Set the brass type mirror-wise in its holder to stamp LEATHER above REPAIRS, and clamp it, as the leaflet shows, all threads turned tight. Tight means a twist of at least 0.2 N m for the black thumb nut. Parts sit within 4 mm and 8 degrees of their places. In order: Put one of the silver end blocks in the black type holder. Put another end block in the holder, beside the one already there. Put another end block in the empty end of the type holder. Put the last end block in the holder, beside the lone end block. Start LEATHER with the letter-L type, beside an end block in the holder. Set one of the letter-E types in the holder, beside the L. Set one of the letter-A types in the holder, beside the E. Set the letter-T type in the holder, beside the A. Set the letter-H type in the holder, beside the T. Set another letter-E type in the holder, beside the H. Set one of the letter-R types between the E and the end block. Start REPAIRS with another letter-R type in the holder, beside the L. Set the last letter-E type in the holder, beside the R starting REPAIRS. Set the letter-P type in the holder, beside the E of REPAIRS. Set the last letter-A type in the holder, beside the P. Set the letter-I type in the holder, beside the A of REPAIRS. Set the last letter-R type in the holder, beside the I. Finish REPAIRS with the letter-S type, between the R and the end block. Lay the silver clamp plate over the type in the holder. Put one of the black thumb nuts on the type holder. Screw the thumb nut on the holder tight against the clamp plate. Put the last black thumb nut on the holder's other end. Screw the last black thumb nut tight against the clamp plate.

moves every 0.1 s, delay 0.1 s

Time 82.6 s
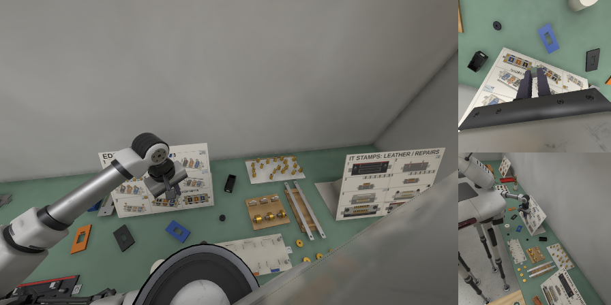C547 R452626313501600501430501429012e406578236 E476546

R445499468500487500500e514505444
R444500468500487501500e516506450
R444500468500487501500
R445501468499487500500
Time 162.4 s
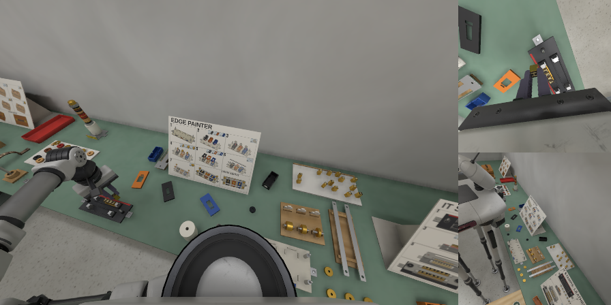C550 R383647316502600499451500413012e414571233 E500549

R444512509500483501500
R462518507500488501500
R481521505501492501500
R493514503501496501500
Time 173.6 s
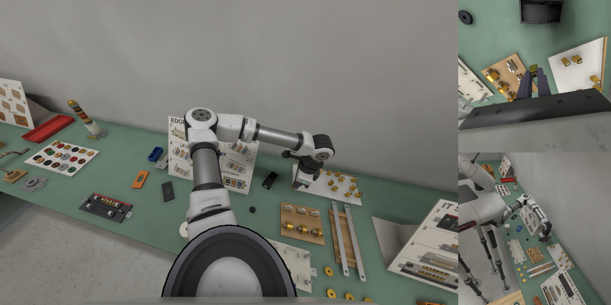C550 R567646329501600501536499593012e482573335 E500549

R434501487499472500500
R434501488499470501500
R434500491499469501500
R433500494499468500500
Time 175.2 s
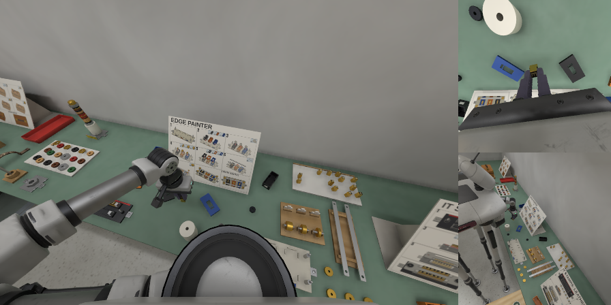C550 R452646314500600500400500499012e414564237 E500549

R434500502500469501500e503502481
R434500503499470501500e502501490
R434500504500471500500e501502496
R434499506500472500500e499505501
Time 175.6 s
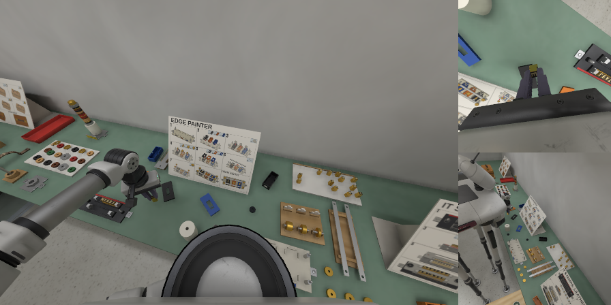C550 R423646314500600500411500454012e416565228 E500549

R433500507500473501500
R434501507500475501500
R435501507500476501500
R435502508500477501500
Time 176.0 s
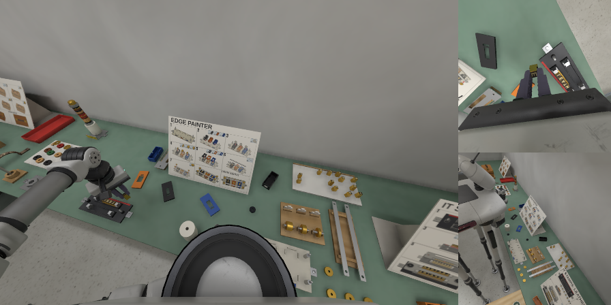C550 R394646316501600500437500422012e415568230 E500549

R434504508500479501500
R436508508500481501500
R442512507500484501500
R463520505500488501500
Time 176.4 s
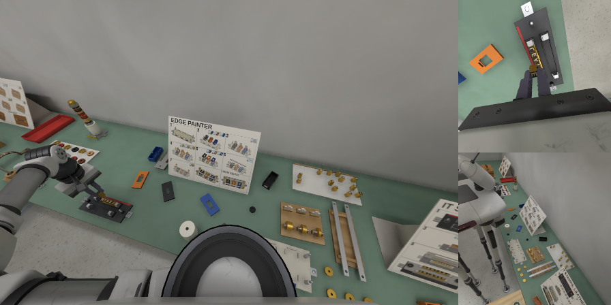C550 R365648318501600500465500407012e413573242 E500549

R485525503500492501500
R497517503500496501500
R500506502
hold
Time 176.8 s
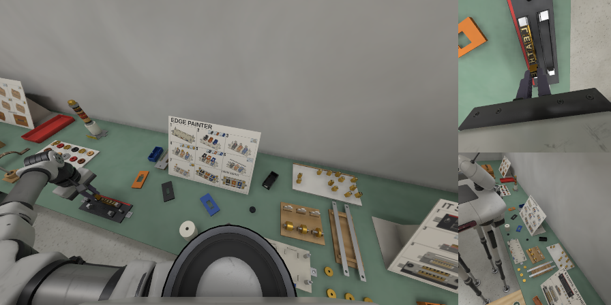C550 R358656319500600500475500403012e413579250 E500549

hold
hold
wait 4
R500507500
R500514500
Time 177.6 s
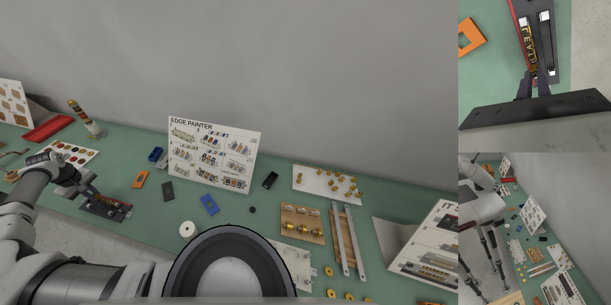C550 R358656319500600500474500403012e413579250 E500549

R500515500
R500511500
R500508500
R500506500
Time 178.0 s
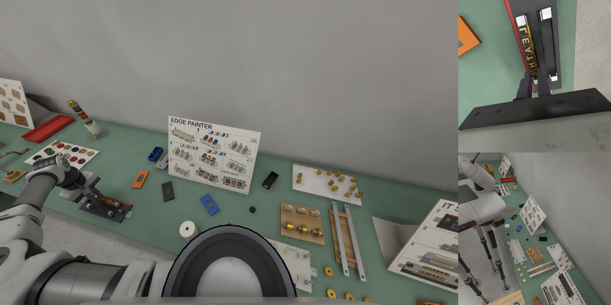C550 R359662319500600500474500403012e413582251 E500549

R500505500
R500504500
R501502500
R503501500
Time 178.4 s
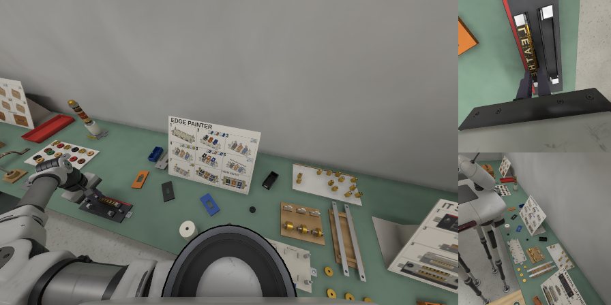C550 R359664319500600500474500403012e413583251 E500549

R502502499
hold
R502503499
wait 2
R502503499499500499510
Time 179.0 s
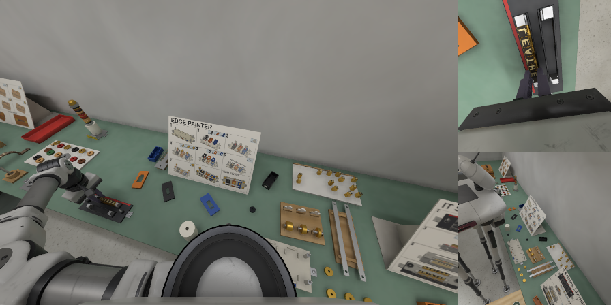C550 R359664319499600500474500403012e413583250 E500549

R502503499499500499509
hold
hold
hold
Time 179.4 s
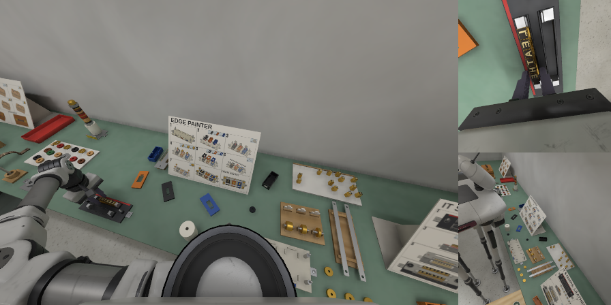C550 R359665319500600499474499403021e413584251 E500549

hold
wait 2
R500481500500504500500
R503463500501508500500
R520458498501514501500
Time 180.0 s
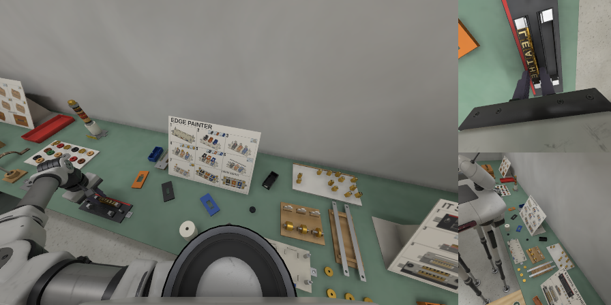C550 R359662319500600499472499404021e413582250 E500549

R539464495500519500500
R553475493499523500500
R561485492500526500500
R565493492500529499500
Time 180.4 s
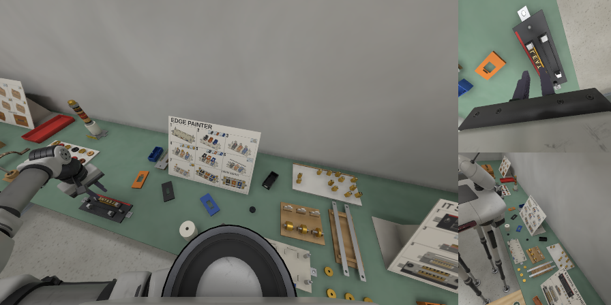C550 R374647317499600500448499415021e413570238 E500549

R566496492499531499500
R566498492500533499500
R566499492500534499500
R566500493500535499500e502500491
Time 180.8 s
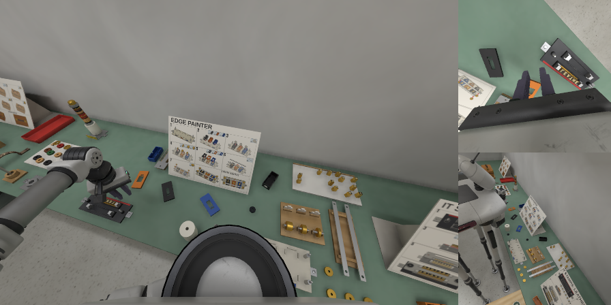C550 R402644314499600500415499447021e416565228 E500549

R566501494500537499500
R566501495499538499500
R565500496499539500500
R564500499500540499500
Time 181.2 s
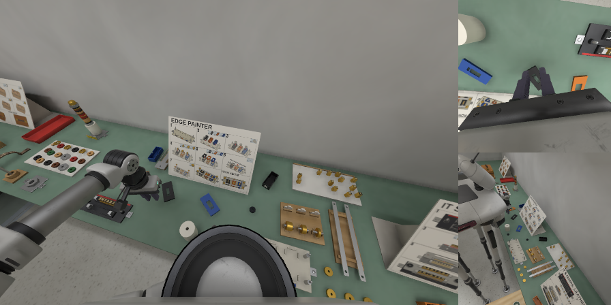C550 R431645312499600500400499499021e416564226 E500549

R563501502500539499500
R562501505500539499500
R561500509500539500500
R559500515500539500500e499506559
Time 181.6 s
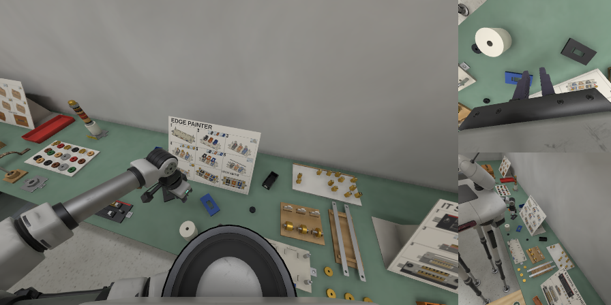C550 R459645313499600500417499556021e415563238 E500549

R558500518500539499500e504509565
R558500517500538499500
R559500514500538500500
R560500509500539500500
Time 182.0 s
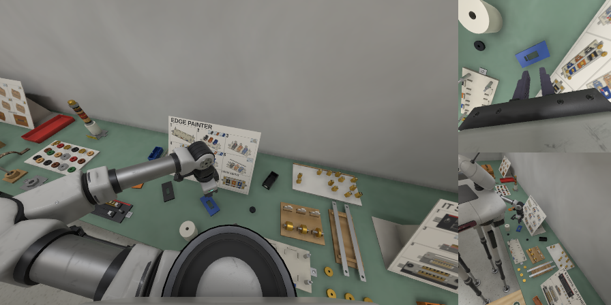C550 R484645320500600500463499593021e416565266 E500549

R561500505500539499500
R562500505500538499500
R563500508500538500500
R563500513500538500500e547510560
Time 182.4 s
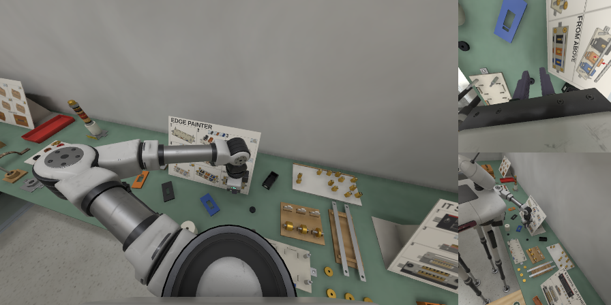C550 R511645324500600500521500598021e428567296 E500549

R563500516500537499500e552510553
R562500519500536499500e554507546
R561500522500534500500
R561500524501532500500
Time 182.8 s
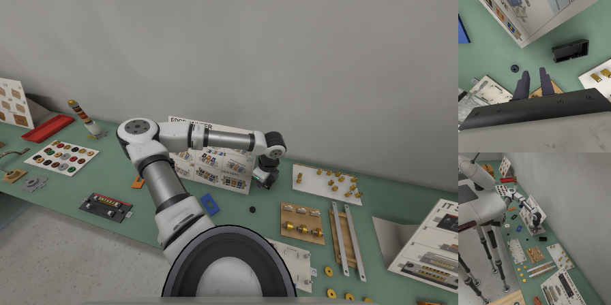C550 R538644331500600500571500571021e451570320 E500549

R560500525501531499500
R560501525500529499500
R559503526500527499500
R557507525501524499500
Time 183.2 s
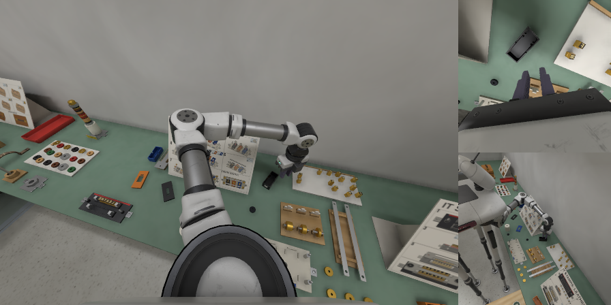C550 R565645342500600499595500530021e477572333 E500549

R552511523501521500500
R533519515501516500500
R514524508501510499500
R502517504501505499500
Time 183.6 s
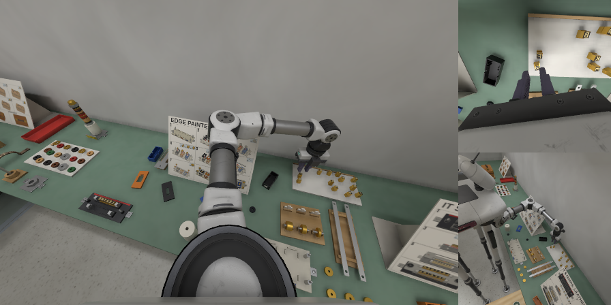C550 R586650351499600499600501498021e499577337 E500549

hold
hold
hold
hold
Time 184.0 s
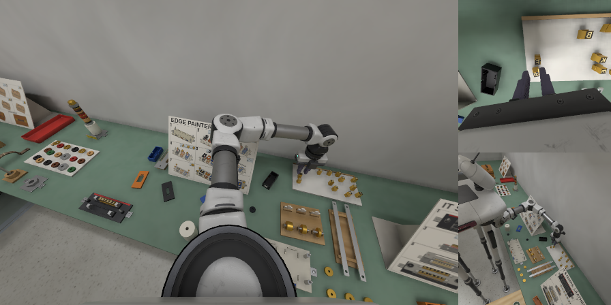C550 R587654352500600500600500493021e500579337 E500549

hold
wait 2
R499504489500499500500
R498509479
R498510484
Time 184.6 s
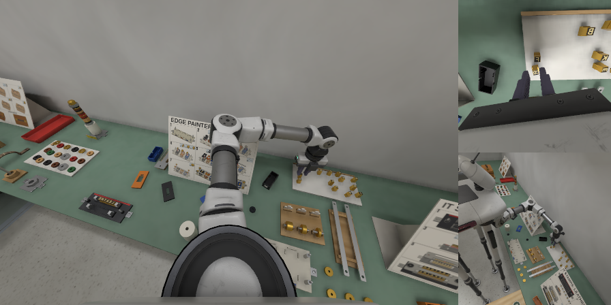C550 R586655349500600500600500494021e499580337 E500549

R499510494
R500511499
R500511500
R500508500
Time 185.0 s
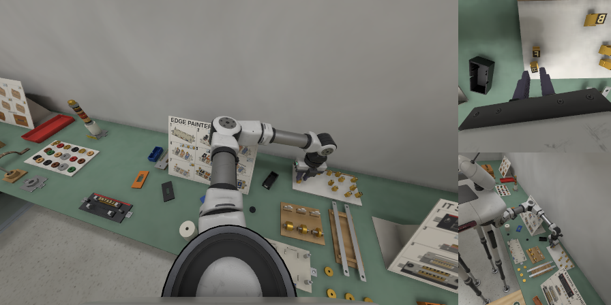C550 R586660346500600500600500495021e499582337 E500549

R500505500
hold
hold
R500500500500500500479
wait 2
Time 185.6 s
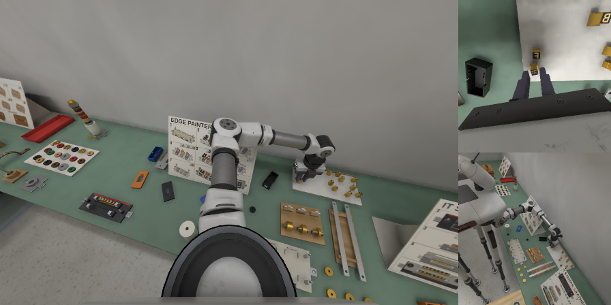C550 R586662346500600500600500495021e499583337 E500549

hold
hold
hold
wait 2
R499481500500499500500
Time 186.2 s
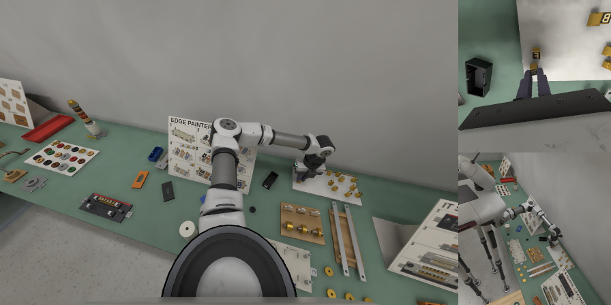C550 R586662346500600500600500495012e499583337 E500549

R495464498500497500500
R476463492500490500500
R455473484500482500500
R443484481500477500500
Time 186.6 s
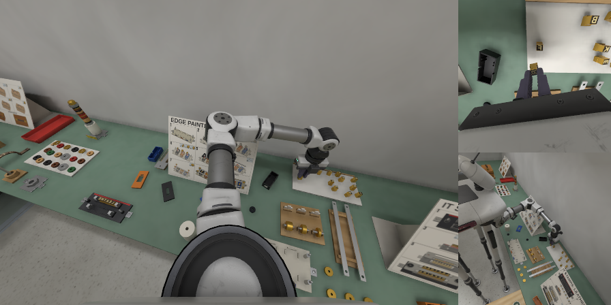C550 R582650345500600500600500502012e493576337 E500549

R439492479499475500500
R438497478499472500500
R438499479499469500500
R437500480499467501500
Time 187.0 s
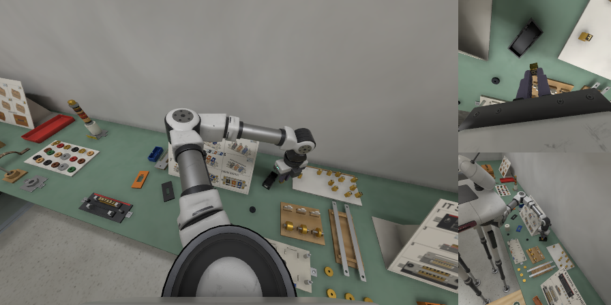C550 R556646335501600501592499538012e467570330 E500549

R437500481499466501500e442496462
R437500483499464500500
R436501486499462500500
R436501490500461500500
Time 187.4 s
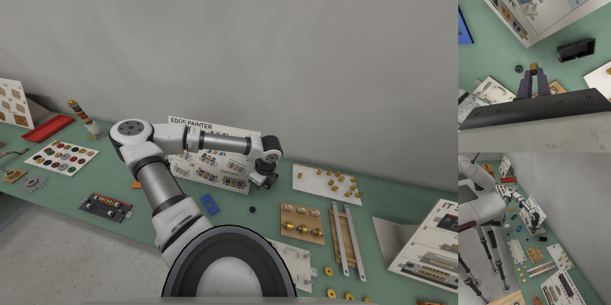C550 R529646327500600500561499579012e442568312 E500549

R436500494500461500500
R438500496499461500500
R440500496499461500500
R441500493500461501500
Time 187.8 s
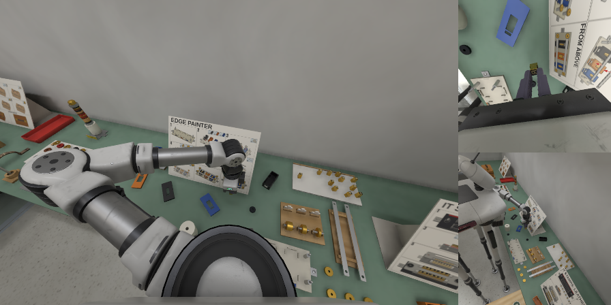C550 R501646323501600500506500600012e422565285 E500549

R441500489500462501500
R443500485500462500500e488498433
R444500482500461500500e495499436
R444500485499461501500e498497442
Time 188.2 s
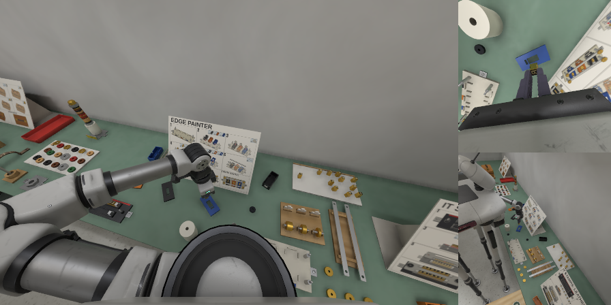C550 R475646318501600500449500586012e414563255 E500549

R443500490499462501500
R442500494500462500500
R440500498500462500500
R439500501500461500500
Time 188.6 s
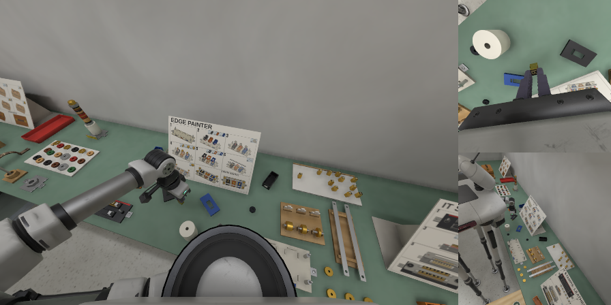C550 R451646312500600500410500543012e415563233 E500549

R438500503500461501500
R437500505500462501500
R436500506500462500500
R436500507500463500500
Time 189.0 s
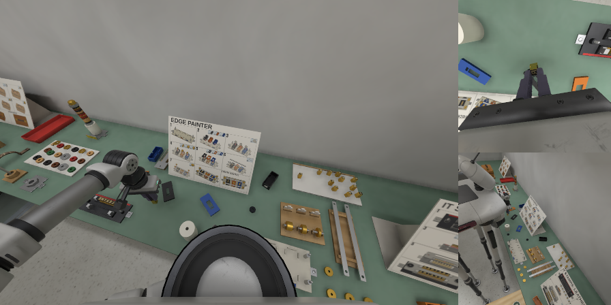C550 R423646313500600500401500485012e416563226 E500549

R435500508500465501500
R435500509500466501500
R436501509500468501500
R436502509500470501500
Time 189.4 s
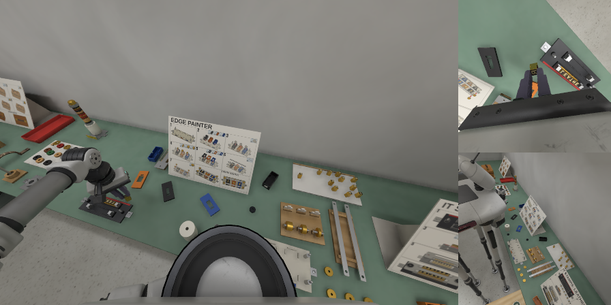C550 R395646315500600500424500435012e415565231 E500549

R436503509500472501500
R438505510500475500500
R443509509500479501500
R462517506500485501500
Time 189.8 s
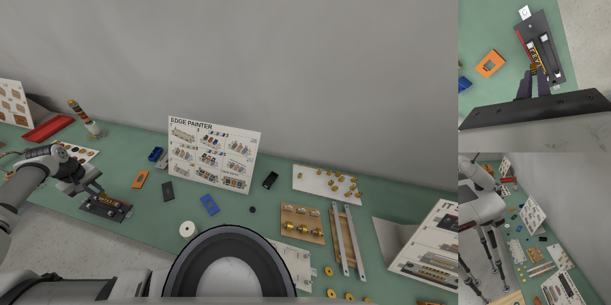C550 R367647318501600500458500409012e413571244 E500549

R481521504500490501500
R493515503500495501500
hold
hold
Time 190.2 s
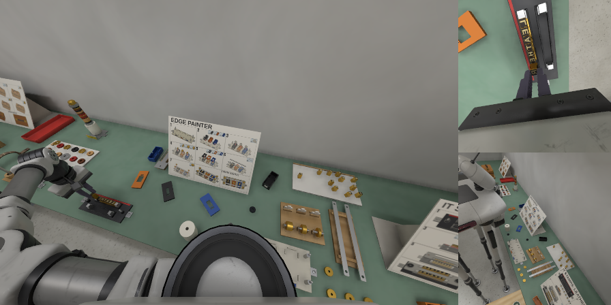C550 R355654320500600500475500403012e413577253 E500549

hold
R501500500
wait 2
R499501500
R499503500
